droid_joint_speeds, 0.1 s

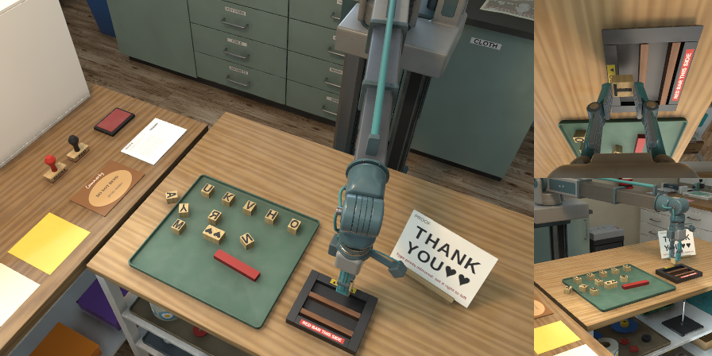R joints -14 89 223 213 0 -89 -76, 918 221 76, 0 -1 -100, 100 0 0, 29. Torso joints 696. Camera 1484 329 997, -60 -32 -73, -47 88 0

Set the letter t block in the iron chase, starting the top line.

[-0.05, -0.04, 0.015, 0.014, 0.00, 0.04, 0.05, 0.78, 0.000]
